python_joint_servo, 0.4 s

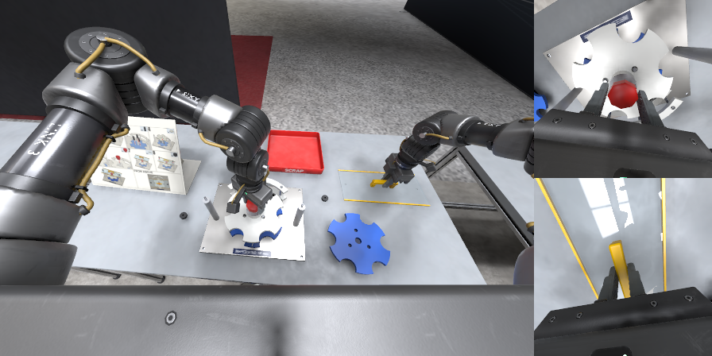R joints 90 49 -123 74 -59 9 32, 541 -494 24, 0 0 -100, -100 8 0, 18. L joints 100 3 -108 120 -70 1 166, 383 41 131, 0 0 -100, 63 77 0, 50. Torso joints 785. Base. Head 0 54. Camera 123 0 639, 58 0 -81, 0 -100 0
right.servo_j([1.578, 0.861, -2.143, 1.292, -1.022, 0.156, 0.553])
right.gripper.move(0.018)
left.servo_j([1.747, 0.059, -1.880, 2.089, -1.227, 0.009, 2.889])
left.gripper.move(0.050)
torso.move(0.785)
base.move(0.000, 0.000, 0.000)
head.move(-0.001, 0.948)

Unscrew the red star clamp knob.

right.servo_j([1.578, 0.860, -2.143, 1.290, -1.023, 0.157, 0.553])
right.gripper.move(0.000)
left.servo_j([1.752, 0.058, -1.885, 2.091, -1.221, 0.010, 2.713])
left.gripper.move(0.057)
